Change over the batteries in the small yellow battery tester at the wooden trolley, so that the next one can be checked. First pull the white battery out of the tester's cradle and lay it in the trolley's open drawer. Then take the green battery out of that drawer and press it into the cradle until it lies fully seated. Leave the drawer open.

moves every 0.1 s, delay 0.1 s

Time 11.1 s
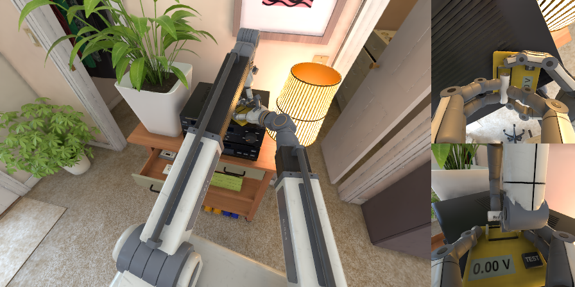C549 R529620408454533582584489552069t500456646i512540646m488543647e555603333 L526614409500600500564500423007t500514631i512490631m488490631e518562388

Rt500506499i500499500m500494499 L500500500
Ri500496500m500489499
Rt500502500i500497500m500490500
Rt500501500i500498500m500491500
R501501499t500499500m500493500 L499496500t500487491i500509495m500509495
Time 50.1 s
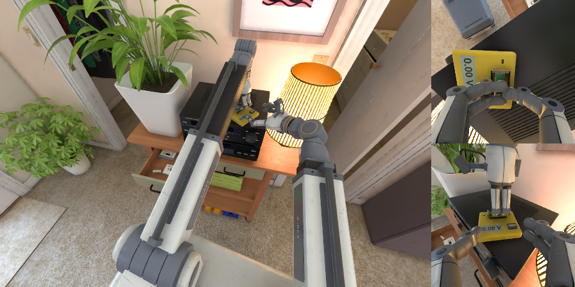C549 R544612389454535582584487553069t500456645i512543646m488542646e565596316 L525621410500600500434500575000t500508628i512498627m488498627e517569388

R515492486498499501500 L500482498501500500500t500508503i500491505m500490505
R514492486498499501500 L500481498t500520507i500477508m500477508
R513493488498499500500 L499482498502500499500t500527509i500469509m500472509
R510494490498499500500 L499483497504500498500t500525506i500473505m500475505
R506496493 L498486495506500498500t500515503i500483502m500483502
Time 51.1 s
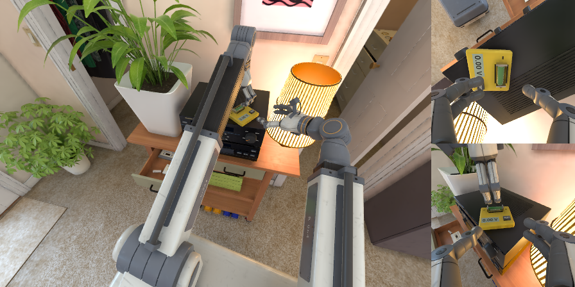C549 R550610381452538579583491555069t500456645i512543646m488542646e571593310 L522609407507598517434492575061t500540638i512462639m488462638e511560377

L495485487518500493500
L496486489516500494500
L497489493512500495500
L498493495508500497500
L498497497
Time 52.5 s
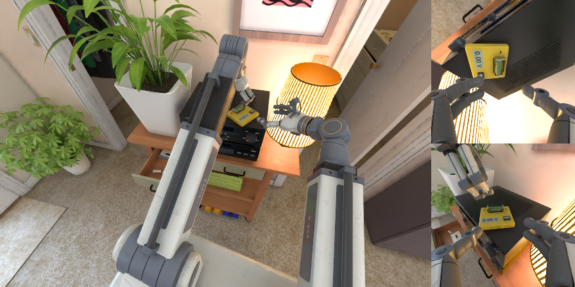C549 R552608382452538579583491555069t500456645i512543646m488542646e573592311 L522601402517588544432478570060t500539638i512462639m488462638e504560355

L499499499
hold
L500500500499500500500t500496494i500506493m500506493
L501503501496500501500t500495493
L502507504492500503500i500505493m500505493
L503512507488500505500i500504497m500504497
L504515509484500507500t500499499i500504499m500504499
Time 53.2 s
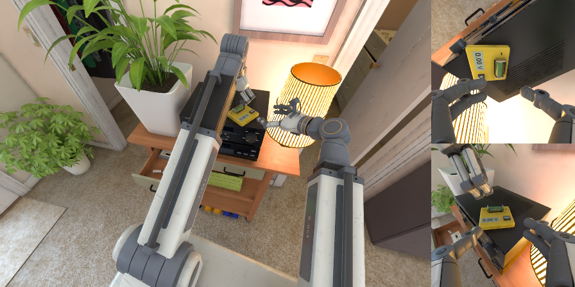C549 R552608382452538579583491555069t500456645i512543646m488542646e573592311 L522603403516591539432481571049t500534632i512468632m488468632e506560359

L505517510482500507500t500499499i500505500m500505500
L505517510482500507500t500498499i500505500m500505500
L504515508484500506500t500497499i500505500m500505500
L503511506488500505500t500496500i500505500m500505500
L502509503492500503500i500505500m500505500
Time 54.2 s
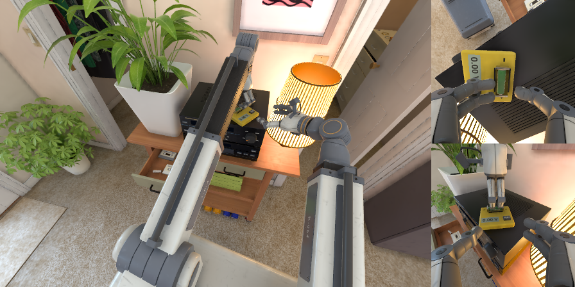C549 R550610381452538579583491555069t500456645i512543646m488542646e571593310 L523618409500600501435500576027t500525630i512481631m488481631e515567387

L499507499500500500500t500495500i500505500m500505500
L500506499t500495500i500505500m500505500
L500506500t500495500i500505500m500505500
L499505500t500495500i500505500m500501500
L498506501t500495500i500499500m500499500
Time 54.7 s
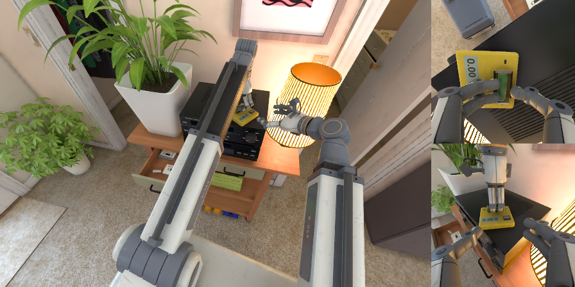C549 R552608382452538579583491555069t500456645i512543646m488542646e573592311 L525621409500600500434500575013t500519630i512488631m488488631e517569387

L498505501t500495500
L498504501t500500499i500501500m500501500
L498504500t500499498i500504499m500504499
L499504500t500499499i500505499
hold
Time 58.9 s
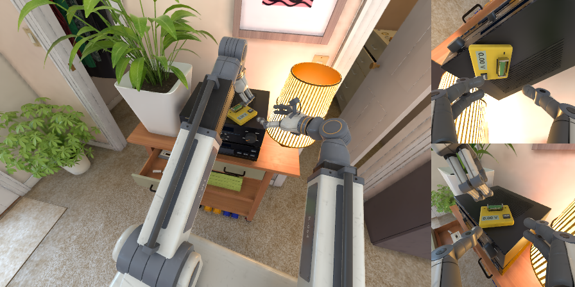C549 R552608382452538579583491555069t500456645i512543646m488542646e573592311 L522602402518588545432478570060t500539637i512462639m488462639e504561355

hold
hold
hold
hold
hold
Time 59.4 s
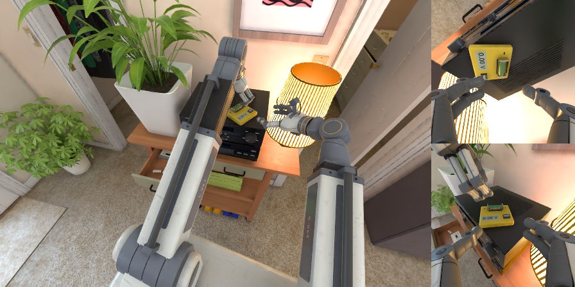C549 R552608382452538579583491555069t500456645i512543646m488542646e573592311 L522602402518588545432478570060t500539637i512462639m488462639e504561355

done
